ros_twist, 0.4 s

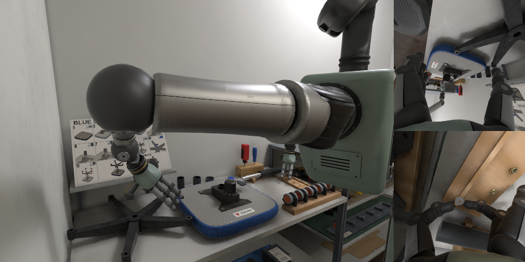R 461 -693 29, -1 5 -100, -21 98 5, 16, tips 0 -18 129, 23 102 129, 0 16 131, -23 100 131. L 523 289 223, 7 -54 -84, 99 13 0, 126, tips 0 76 145, 23 -74 147, 0 -74 147, -23 -74 147. Base. Camera -57 690 568, 69 -70 -17, -71 -70 -2

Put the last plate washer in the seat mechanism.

right_twist: {linear: {x: 0.000, y: 0.000, z: -0.008}, angular: {x: 0.00, y: 0.00, z: 0.00}}
right_gripper: {position: 0.016}
right_thumb: {thumb_x: 0.000, thumb_y: 0.000, thumb_z: 0.000}
right_index: {index_x: 0.000, index_y: 0.000, index_z: 0.000}
right_middle: {middle_x: 0.000, middle_y: 0.000, middle_z: 0.000}
right_ring: {ring_x: 0.000, ring_y: 0.000, ring_z: 0.000}
left_twist: {linear: {x: 0.000, y: 0.000, z: 0.000}, angular: {x: 0.00, y: 0.00, z: 0.00}}
left_gripper: {position: 0.126}
left_thumb: {thumb_x: 0.000, thumb_y: 0.000, thumb_z: 0.000}
left_index: {index_x: 0.000, index_y: 0.000, index_z: 0.000}
left_middle: {middle_x: 0.000, middle_y: 0.000, middle_z: 0.000}
left_ring: {ring_x: 0.000, ring_y: 0.000, ring_z: 0.000}
cmd_vel: {linear: {x: 0.000, y: 0.000}, angular: {z: 0.000}}
